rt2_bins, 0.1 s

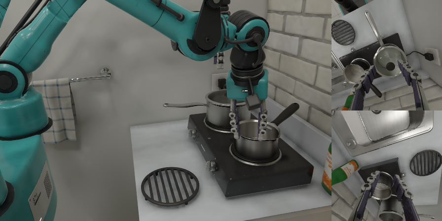R 651 -97 234, 18 19 -97, -86 50 -6, 42. L 706 276 322, 0 -1 -100, 17 98 0, 66. Camera 370 -642 550, 13 91 -39, 98 -17 -6

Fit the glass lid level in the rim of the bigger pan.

0 128 128 128 128 128 128 163 126 128 130 128 128 128 109
